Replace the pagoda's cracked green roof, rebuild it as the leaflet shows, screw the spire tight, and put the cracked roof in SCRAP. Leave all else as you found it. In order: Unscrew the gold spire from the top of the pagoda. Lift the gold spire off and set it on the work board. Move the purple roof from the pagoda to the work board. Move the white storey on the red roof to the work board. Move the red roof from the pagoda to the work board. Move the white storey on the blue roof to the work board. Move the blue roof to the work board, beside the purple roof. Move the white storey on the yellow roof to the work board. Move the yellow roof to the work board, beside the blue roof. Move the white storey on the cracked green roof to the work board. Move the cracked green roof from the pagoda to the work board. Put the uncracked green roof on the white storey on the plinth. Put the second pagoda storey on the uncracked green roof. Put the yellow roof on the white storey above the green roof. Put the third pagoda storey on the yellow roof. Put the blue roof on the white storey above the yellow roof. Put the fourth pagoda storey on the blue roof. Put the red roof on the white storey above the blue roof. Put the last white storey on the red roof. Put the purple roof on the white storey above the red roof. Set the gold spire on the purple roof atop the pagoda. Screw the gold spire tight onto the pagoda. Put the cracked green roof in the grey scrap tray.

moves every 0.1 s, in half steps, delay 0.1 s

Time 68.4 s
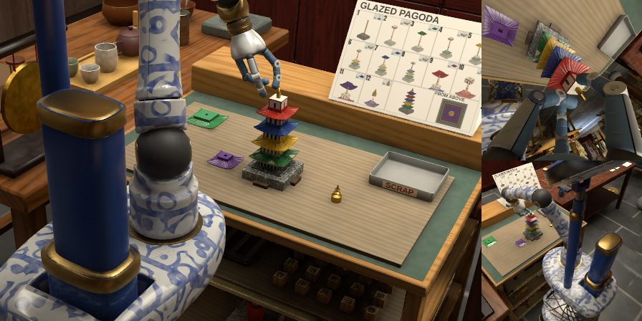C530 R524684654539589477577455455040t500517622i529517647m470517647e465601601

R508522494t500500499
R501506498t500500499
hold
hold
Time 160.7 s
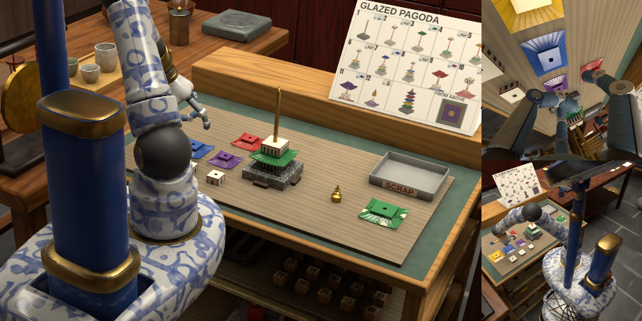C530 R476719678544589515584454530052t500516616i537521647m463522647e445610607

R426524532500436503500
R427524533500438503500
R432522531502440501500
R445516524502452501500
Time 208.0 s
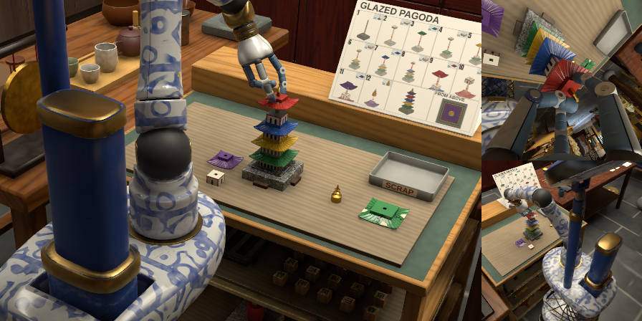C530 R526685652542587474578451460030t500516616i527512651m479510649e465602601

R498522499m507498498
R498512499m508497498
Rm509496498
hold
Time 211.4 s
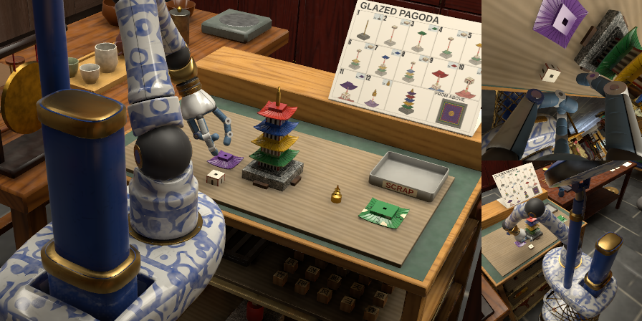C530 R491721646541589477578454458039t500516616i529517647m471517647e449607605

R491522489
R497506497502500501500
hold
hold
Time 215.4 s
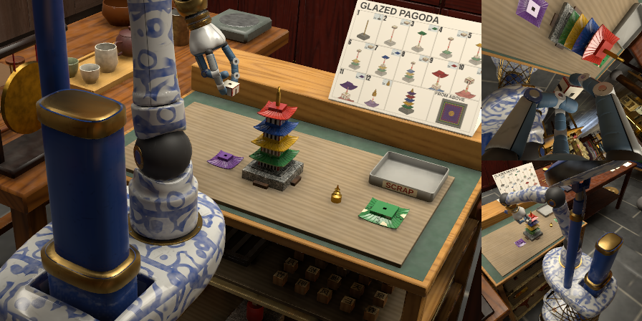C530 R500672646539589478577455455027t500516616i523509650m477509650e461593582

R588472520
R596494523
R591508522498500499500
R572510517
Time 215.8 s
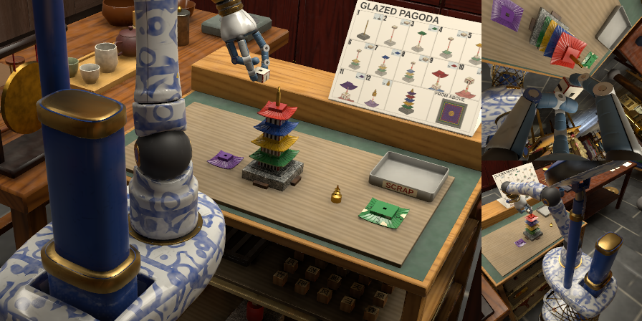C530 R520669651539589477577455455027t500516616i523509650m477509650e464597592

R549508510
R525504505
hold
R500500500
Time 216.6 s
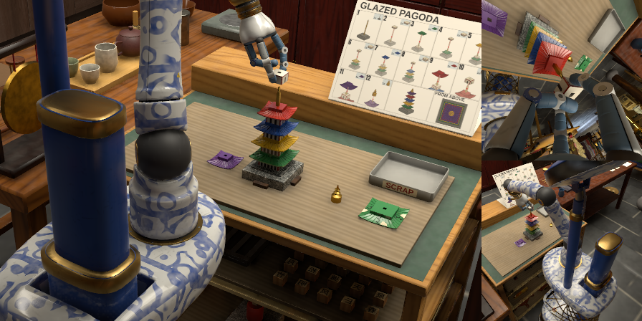C530 R527671652540589477577454455027t500516616i523509650m477509650e465599596

R503526500500496497500
R501526498
R498524499
R500524500
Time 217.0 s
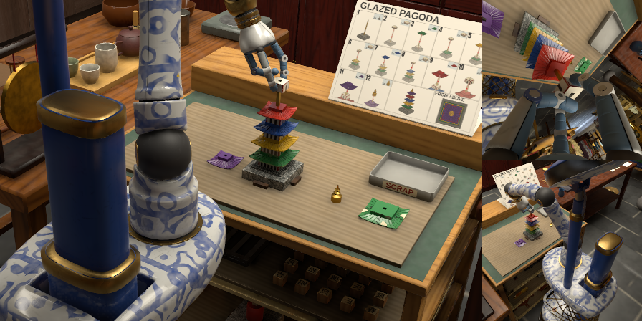C530 R527677652542588478577453457027t500516616i523509650m477509650e465599597

R500522500
R500520500
R500512497
hold
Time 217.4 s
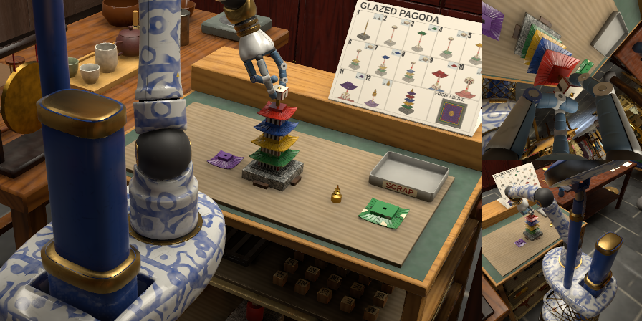C530 R527681652542588478577453457027t500516616i523509650m478509650e464600598

R501500498
hold
R500502500
R500514500
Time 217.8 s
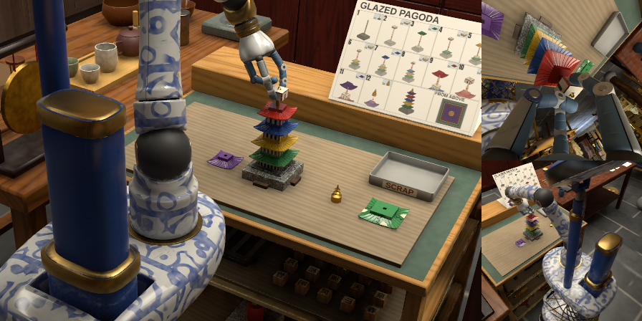C530 R527681652542588478577453457026t500516616i523509650m478508650e464600598

R498528499
R498528499e492508512
R500522500e492506512
R500512500
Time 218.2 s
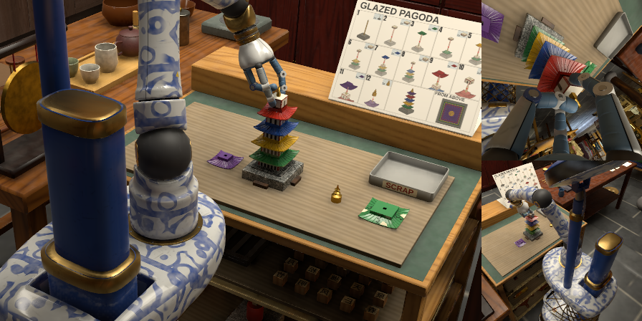C530 R527687652542588478577453457027t500516616i523509650m478509650e463601601

hold
hold
hold
Ri506504500m492504500
Ri510506500m491505500
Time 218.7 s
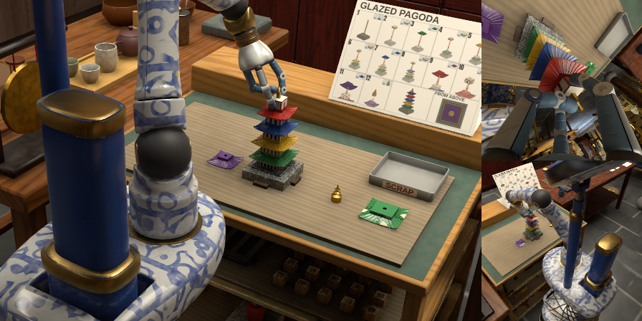C530 R527687652542588478577453457028t500516616i524509650m478509650e463601601

hold
Ri507505500m493505500
Ri500502498m498503498
Ri497502498m501503498
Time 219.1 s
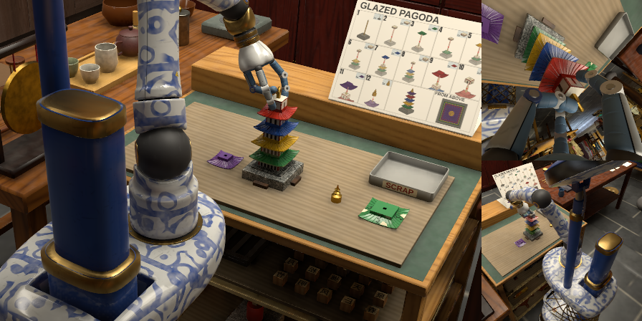C530 R527688652542588478577453457041t500516616i533515649m469515649e463602601

Ri497501498m502502498
hold
Ri500501499
Rm500500499
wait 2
R492480504
R480462512
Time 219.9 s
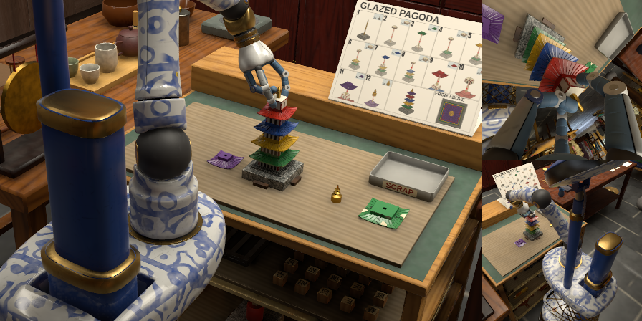C530 R527687652542588478577453457039t500516616i530517647m471517647e463601600

R451460529
R427474546
R415504551
R420536548
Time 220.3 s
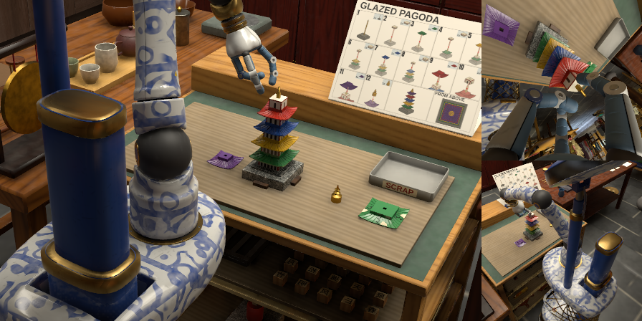C530 R517680658542588478577453457039t500516616i530517647m471517646e460601600

R443568533499502502500
R463594519500502503500
R475606511502502501500
R477606509502502501500
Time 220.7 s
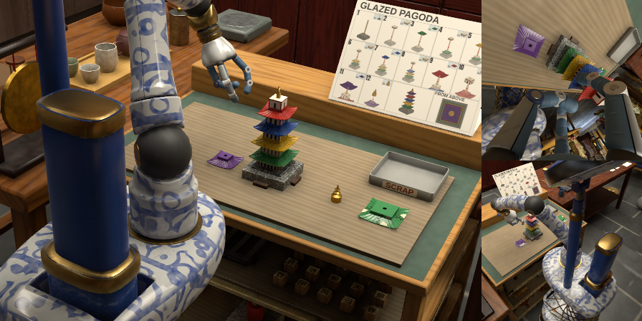C530 R503694665541588477577453457039t500516616i530517647m471517646e454608608

R478606507503502503500
R481602507503502503500
R483582504
R489556504502502501500
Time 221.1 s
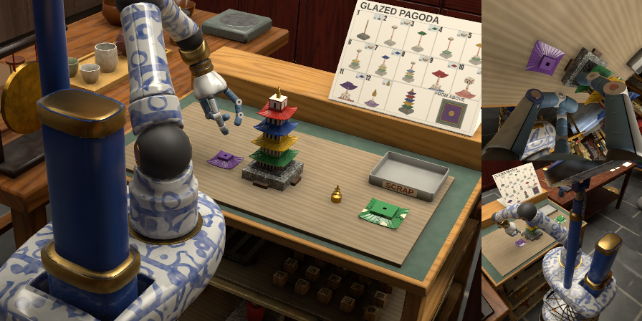C530 R498720667540589476576454455039t500516616i530517647m471517646e450620619

R493528502
hold
hold
hold
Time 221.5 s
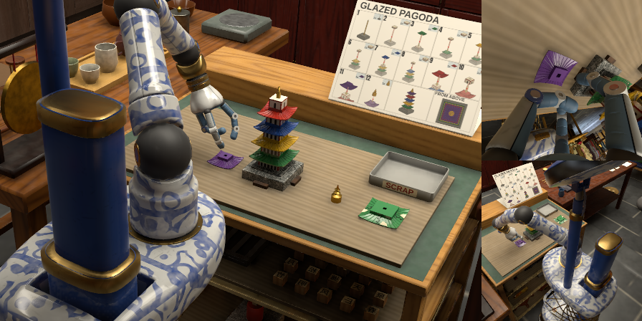C530 R496725668539589476576454454040t500516616i530517647m471517646e450622621

R500512500
R500524500
R500536500500498500500
R501542498
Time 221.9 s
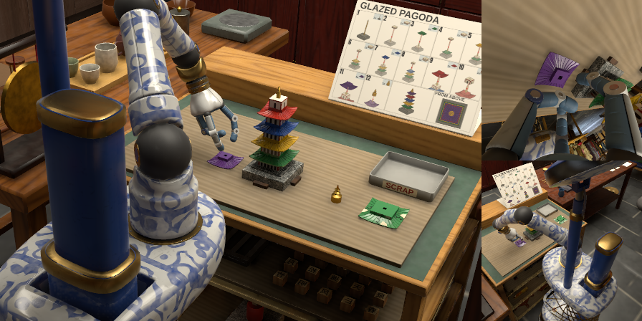C530 R496728668539589477576454454039t500515616i530517647m471517646e450623622

R500538500
R500528500
R500514500
hold
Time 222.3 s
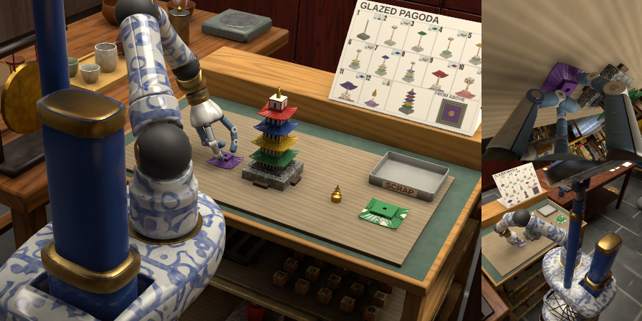C530 R497737668540589477576454455040t500516616i530517647m471517646e449628625

hold
Ri492495500m509495500
Ri493496502m507496502
Ri493496502m507496502
Ri492496500m507496501
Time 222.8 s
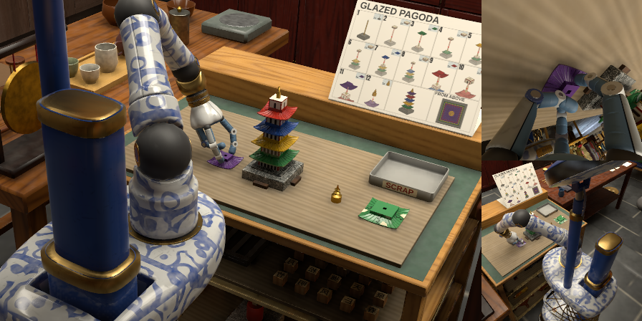C530 R497737668539589477577454455032t500516616i525514648m476514647e449628625

Ri491495499m508496500
Ri490494499m509496500
Ri490494498m510495499
Ri489494497
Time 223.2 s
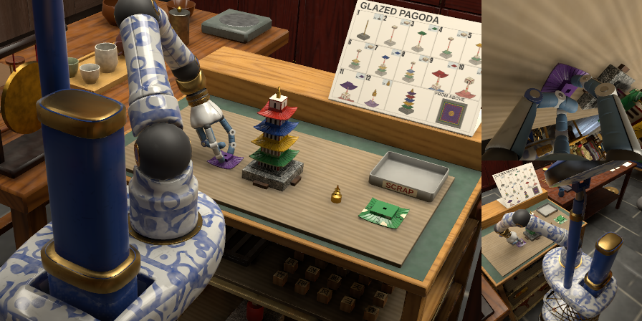C530 R497736668540589477576454455028t500516616i522513650m478512650e449627625

hold
Ri490495497
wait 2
R500486500
R500460500
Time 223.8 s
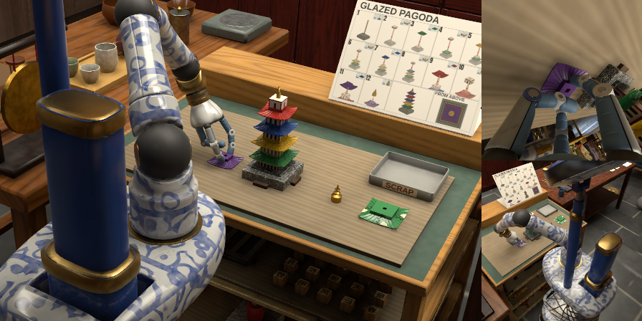C530 R497736668540589477576454455026t500516616i521510650m479511651e449627625

R501426498i491499498m509499498
R501402498
R504392498
R507390498
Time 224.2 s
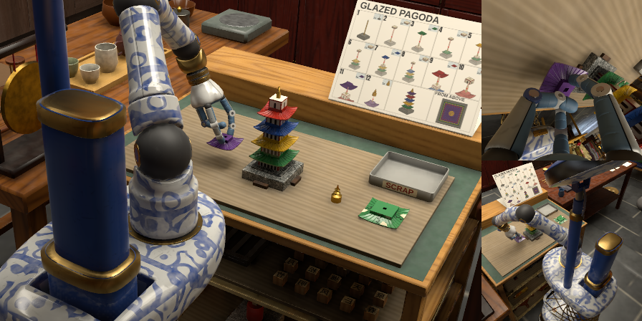C530 R497715668539589478577455455025t500516616i520509650m479510651e451616616

R508390496
R507390495
R505390497
R510392495
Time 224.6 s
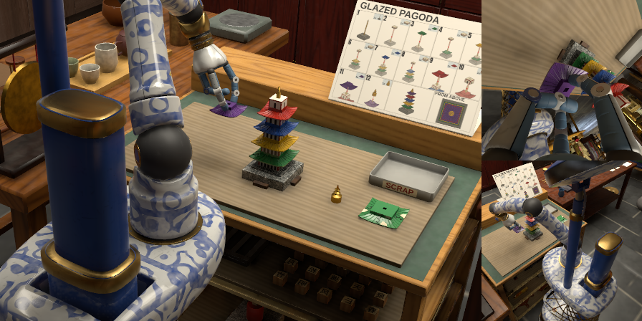C530 R498691667539589478577455454025t500516616i520509650m479510651e453607607

R519394490
R534402484
R557424470
R577452458
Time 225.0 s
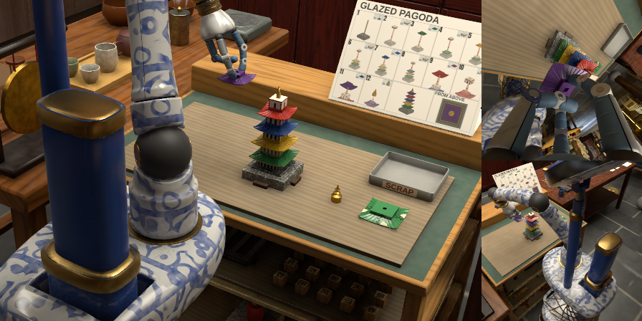C530 R504672664539589478577455455025t500516616i520509650m479510651e457603602

R591482451
R588504452
R572510462500498500500
R550508472
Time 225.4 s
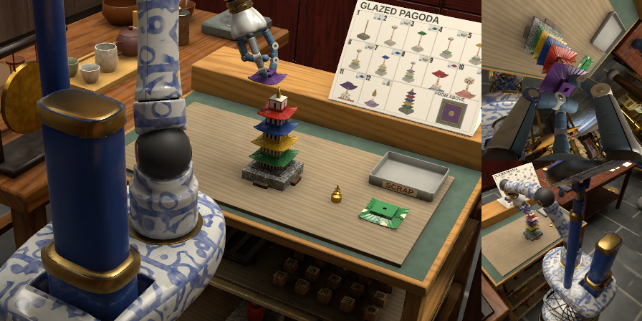C530 R525669653539589477577455455025t500516616i520509650m479510651e465599596

R524504487
hold
R500500500
hold
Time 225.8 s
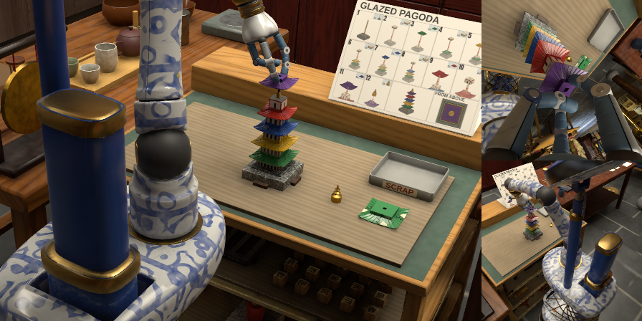C530 R528670652539589478577455455025t500516616i520509650m479510651e466598595

R500500500
R502508501499502502500
R504516501499504504500
R504520501
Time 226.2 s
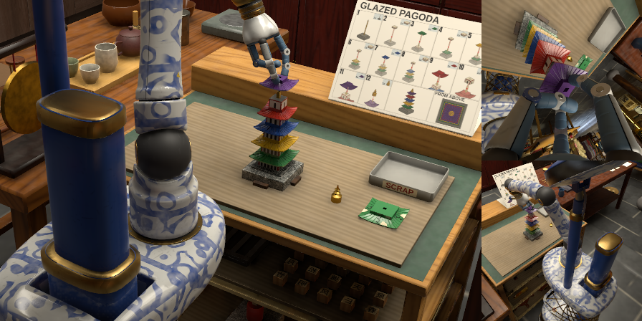C530 R528672652538590476577456454025t500516616i520509650m479510651e466599597

R501522498500500503500
R500522497
R500522500
R500524500
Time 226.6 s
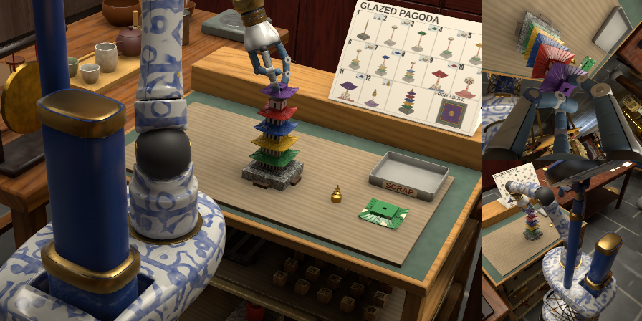C530 R529676652536590476578457454025t500516616i521509650m479510651e466600598

R498522499
hold
hold
R501502498
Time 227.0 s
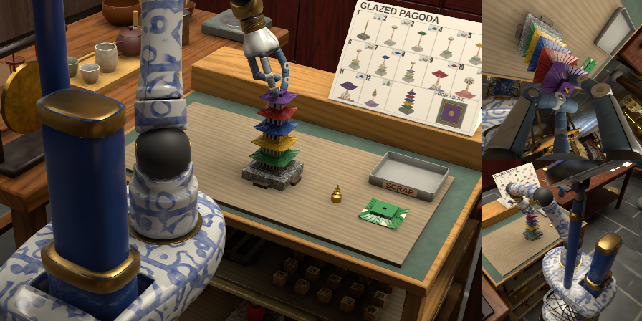C530 R528680652537590477578457454025t500516616i521509651m479509651e466600599

Rm509498498
Ri506504500m494504500
Ri510505500m491505500
hold
Ri507505499m494504499
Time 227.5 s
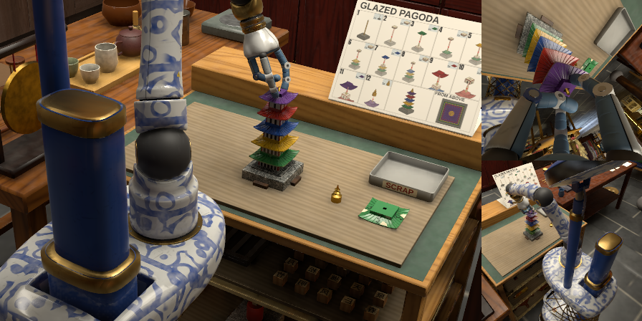C530 R528680652537590477578457454030t500516616i524512650m476511651e466600599

Ri501502498m499502498
Ri499502498m500502498
Ri498500498m501501498
Rm501501498
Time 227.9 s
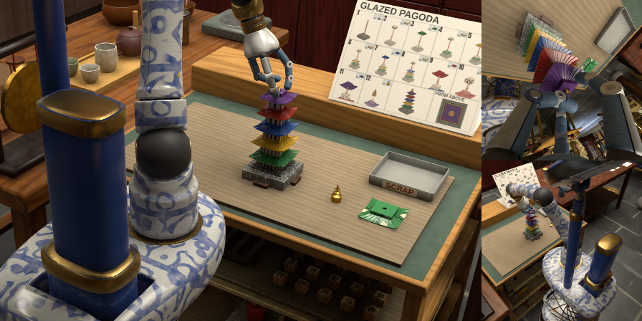C530 R528680652536590477578457454037t500516616i528515648m472515649e466600599

Ri499500498
hold
Ri500501499m500500499
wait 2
R500480500t500485518i492496500m508496500
R503460497t500460529i497498500m503499500
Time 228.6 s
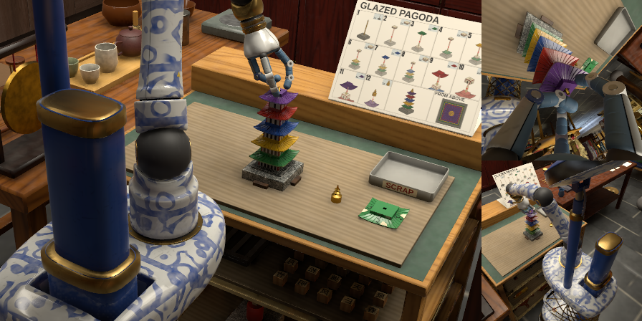C530 R528680652536590477578457454036t500515616i528516647m473516647e466600599

R513446490498490506500t500462526i499500500m500500499
R526444482492474512500t500469514m497502500
R535460474487448521500i502501500
R540484468484426531500t500494501
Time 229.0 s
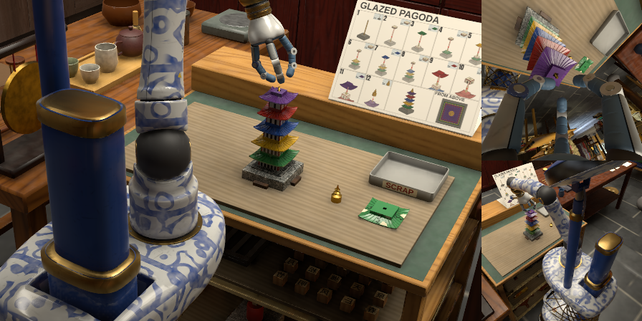C530 R532668649534592478586460468040t500475646i525515647m475515646e470597593

R548494465484416534500
R554496462486414532500t500498500
R553498459488412529500
R552498460491410529500t500499500
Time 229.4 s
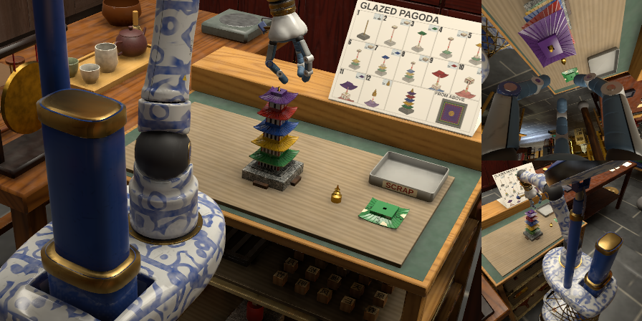C530 R543667641523596485593482531043t500471647i526515647m474515647e478595587

R551500462495410527500
R551506465496408526500
R548512465499408523500
R544518467503408521500
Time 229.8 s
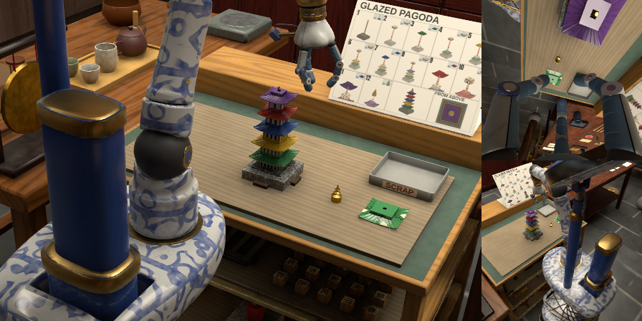C530 R553667634512599492560499580044t500470646i526515647m474515647e485596586

R540524468506412518500
R539536470505422515500
R536560473504452508500
R534584476503482503500
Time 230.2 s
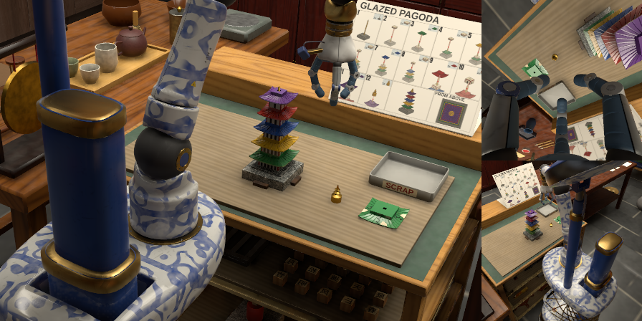C530 R562673628501600499499501600044t500470646i526515647m474515647e494598585

R523596483e524520521
R513600488
R508602494
R507602495
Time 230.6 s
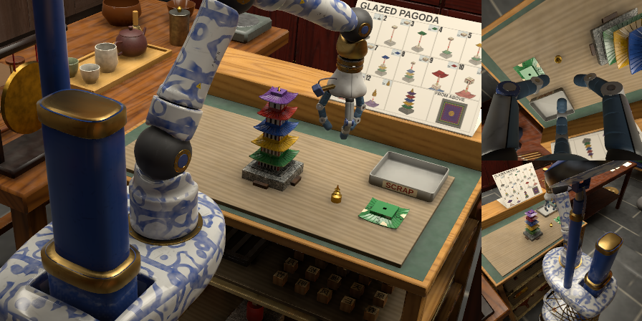C530 R567694624499600500491500600044t500470646i526515647m474515647e500602589

R505602494
R505596494
R504576495
R503552497
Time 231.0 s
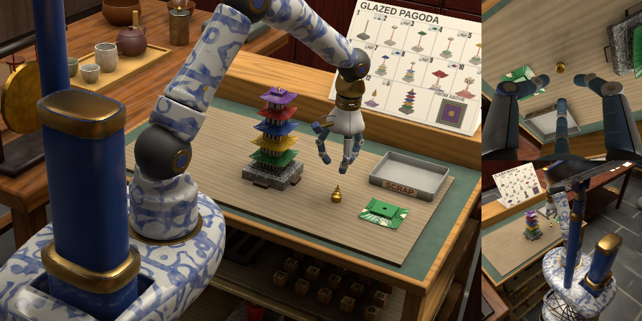C530 R569716623499600500492500600044t500470646i526515647m474515647e508609594

R501526498
hold
hold
hold
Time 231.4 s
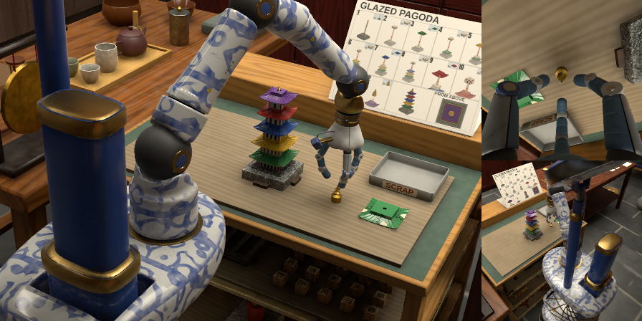C530 R570723622500600500492500600044t500470646i526515647m474515647e510611596

R499516502i499499500m502499500
R499532502t500507498i490495497m510494497
R500542500t500502500i498499500m502498500
R500546500t500506498i492496497m508495497
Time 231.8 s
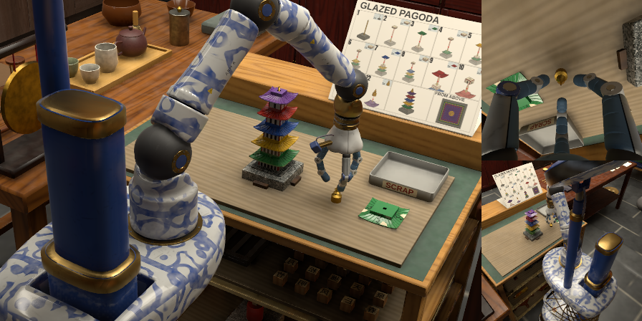C530 R569728623500600500492500600035t500473646i522513646m478513646e512614597

R500544500t500499501i503501501m497502501
R500536500i503501501
R500520500
Rm498501501
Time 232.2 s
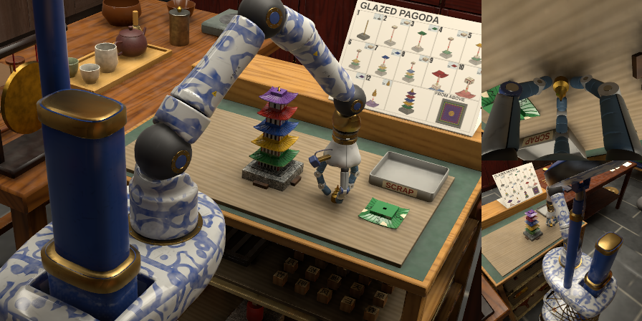C530 R570736623500600500492500600034t500474646i521512646m479513646e515617599

hold
hold
Rt500504500i496498500m504497500
Rm505497500
Rt500504500i496498500
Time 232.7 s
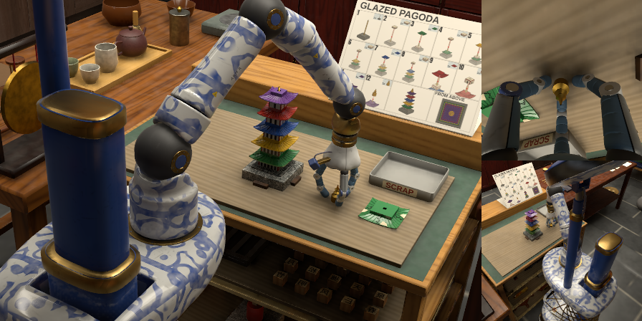C530 R569737623500600500492500600035t500475646i522513647m478513647e516618599

Rt500504500i496498500m505497500
Rt500504500i496498500m505497500
Rt500504500i496498500m505497500
Rt500499500i496498500m505497500
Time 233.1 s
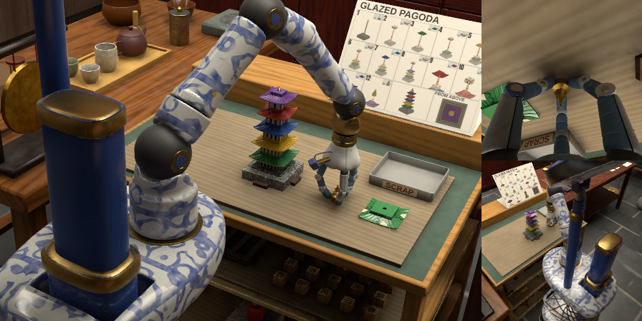C530 R569737623500600500492500600025t500479646i518510647m483510647e516618599

Ri496498500m501500499
Rt500504499i495497498m506497497
R498500499t500512496i488493493m514492492
Rt500513495i486492491m516491491
hold
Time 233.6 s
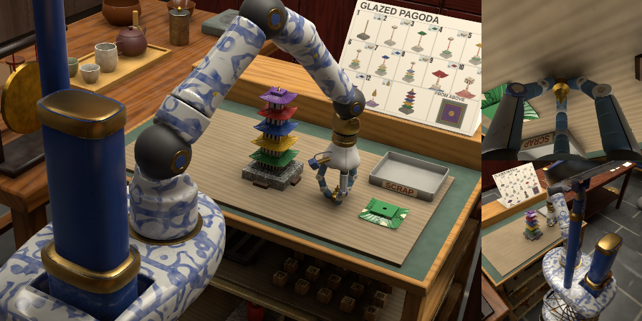C530 R569737623500600500492500600020t500481646i516509646m485508647e515618599

hold
hold
R500482500500494500500
R499462502500484500500
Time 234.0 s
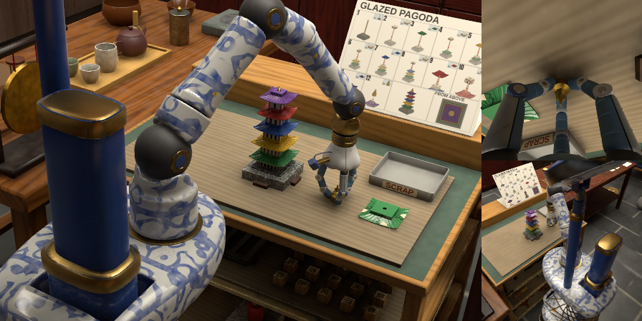C530 R569737623500600500491500600019t500481646i515509646m486508646e515617599

R495436503500458500500
R493412505500432500500t500512494i485492492m516492491e471458470
R493402505500418500500t500513494i484491491m518491490
R492400506499416502500t500515493i482490490m520490489
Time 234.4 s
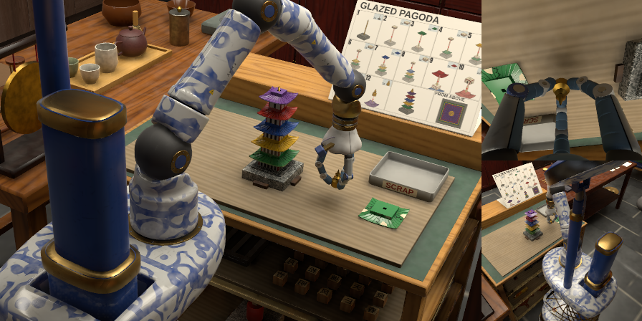C530 R568721623500600501455500589019t500481646i515509646m486508646e509608592

R493400505499416502500t500515493i481489489m521489488
R492398506500414500500
R492398506500414500500
R492400506499416502500
